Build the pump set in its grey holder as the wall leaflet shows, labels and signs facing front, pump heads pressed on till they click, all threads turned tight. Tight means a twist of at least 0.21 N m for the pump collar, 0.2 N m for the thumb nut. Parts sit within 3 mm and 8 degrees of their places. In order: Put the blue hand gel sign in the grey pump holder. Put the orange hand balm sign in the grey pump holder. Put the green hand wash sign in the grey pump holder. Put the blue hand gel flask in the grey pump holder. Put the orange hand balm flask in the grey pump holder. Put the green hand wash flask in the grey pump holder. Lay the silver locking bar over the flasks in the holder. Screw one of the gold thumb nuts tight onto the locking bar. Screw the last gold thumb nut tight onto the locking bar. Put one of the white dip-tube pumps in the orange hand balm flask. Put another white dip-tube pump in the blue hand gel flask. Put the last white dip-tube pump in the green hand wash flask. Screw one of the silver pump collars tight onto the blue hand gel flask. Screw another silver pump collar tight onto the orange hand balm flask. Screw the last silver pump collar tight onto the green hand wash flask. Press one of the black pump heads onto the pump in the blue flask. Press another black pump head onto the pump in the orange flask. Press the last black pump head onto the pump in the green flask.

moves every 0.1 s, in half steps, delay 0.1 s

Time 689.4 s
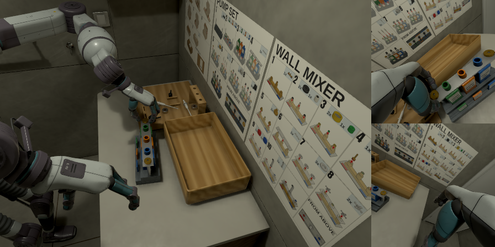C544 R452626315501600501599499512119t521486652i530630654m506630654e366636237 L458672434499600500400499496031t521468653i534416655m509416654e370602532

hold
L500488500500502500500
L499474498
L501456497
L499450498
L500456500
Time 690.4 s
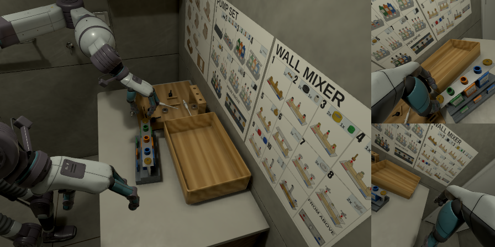C544 R452626315501600501599499512119t521486652i530630654m506630654e366636237 L458660434499600500400499497031t521468653i534416655m509416654e370596533

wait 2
Lt500505502i499493502m500504498
Lt500519503i497478503m498520483
Lt500534501i495465501m499529460
Lt501536498i492467498m500523447
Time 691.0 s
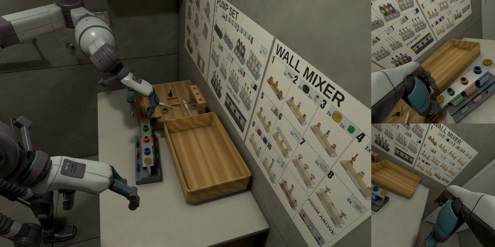C544 R452626315501600501599499512119t521486652i530630654m506630654e366636237 L458660434499600500400499497043t521479656i532402658m507430644e370596533

Lt500529496i493475495m501509459
Li493488496m501500480
Lm500499493
hold
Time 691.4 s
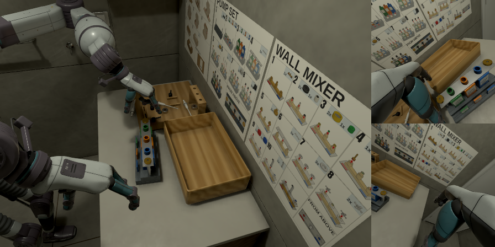C544 R452626315501600501599499512119t521486652i530630654m506630654e366636237 L458660434499600500400499497084t521513652i523371653m508445595e370596533

hold
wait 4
L500494500t501494502i500505502
L501488502i500508502
L502486510499496498500i500506502
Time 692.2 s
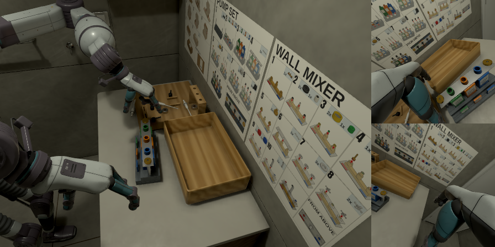C544 R452626315501600501599499512119t521486652i530630654m506630654e366636237 L458660434499600500400499497085t521513652i522371653m508445593e370596533

L502490521497490497500t500491502i500510502m501501498
L500502532494484496500t499500500i500501500m500501500
L501514540493480494500t500498499i500503499
L503520544493478492500t500500499i500500499m500500501
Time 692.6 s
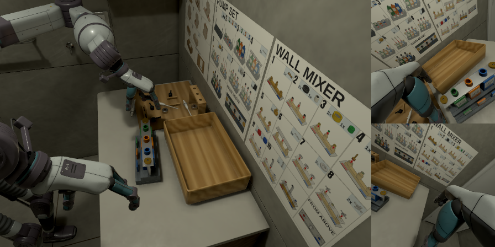C544 R452626315501600501599499512119t521486652i530630654m506630654e366636237 L458659438501600498401501489072t521506654i522381655m508446592e366597536

L503520544493478492500t500497499i500503499
L502522542493480494500t500496500i500505500e471510520
L502522542493480494500t500495500i500505500
L502520542493480494500t500495500i500505500
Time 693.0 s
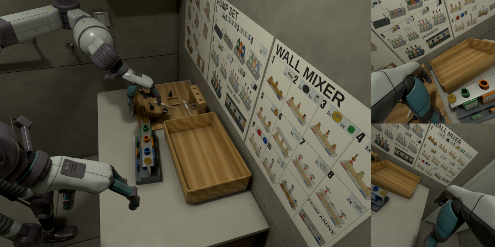C544 R452626315501600501599499512119t521486652i530630654m506630654e366636237 L459662446506600493403505476068t522503653i522384654m509446593e361600539

L501520545493478494500t500494500i500505500
L503520544493478494500i500504500
L502520542493478494500t500496500i500505500
L502522542493480494500t500496500
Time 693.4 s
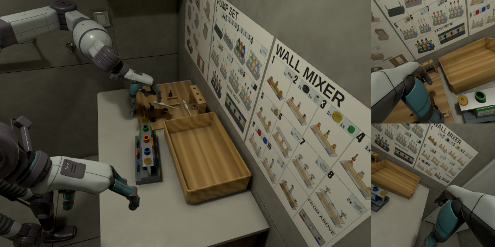C544 R452626315501600501599499512119t521486652i530630654m506630654e366636237 L459666455512599489408507461058t522497653i522391655m509446593e355603542

L502520542493480492500t500496500i500505500
L500522543493478492500t499496500i499504500e477508512
L502520542493478494500t500496500i500505500
L502520542495478493500t500496500i500504500
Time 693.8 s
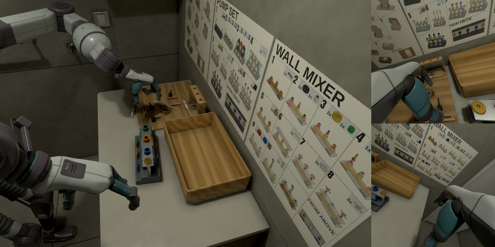C544 R452626315501600501599499512119t521486652i530630654m506630654e366636237 L460671465519597485417509446050t521492653i521397655m509446593e349606545

L502522542495480493500t500495500i500505500
L502520542493480494500t500496500i500504500
L502520542493478494500t500494500i500505500
L502520542493478494500i500504500
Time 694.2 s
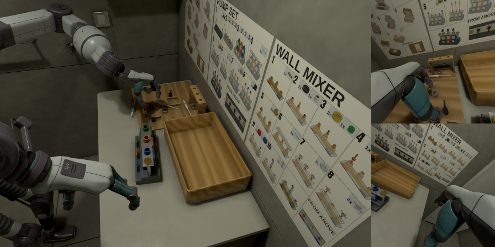C544 R452626315501600501599499512119t521486652i530630654m506630654e366636237 L461675473526595484426509434042t521487653i522402655m509446593e345609547

L502520542493478492500t500495500i500505500
L502520542493478492500t500496500i500504500e485506506
L502520542493480494500t500495500i500505500e487504505
L502520542493480494500i500504500e487506505
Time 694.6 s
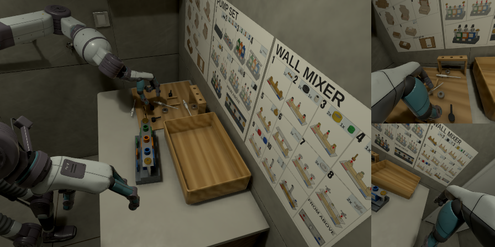C544 R452626315501600501599499512119t521486652i530630654m506630654e366636237 L462679482533593483438508422034t521481653i522407655m509446593e342611548

L500522543493478494500t500495500i501505500
L502522542493478494500t500496500
L503518540493478494500t500494500i500505500
L501520540493480494500i500504500
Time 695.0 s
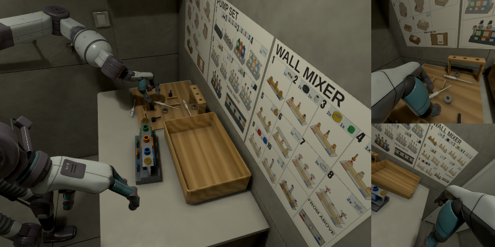C544 R452626315501600501599499512119t521486652i530630654m506630654e366636237 L462683491539591484450506414026t521476653i523412655m509446593e339613549

L501522540495480493500t500494500i500504500
L502526538495480493500i501504500
L502530532493482494500t500494500i501505500
L502532521t500495500e499506498
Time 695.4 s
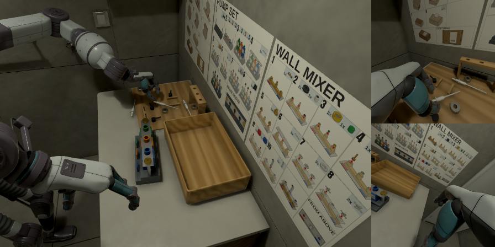C544 R452626315501600501599499512119t521486652i530630654m506630654e366636237 L463688499545588485463504407018t522470653i523417655m509446593e338616549

L500530511499494498500t500495500i500504500e504504499
L500522504t500495500
L498520501t500496499i500503499
Lt501487497i502513497m500500497
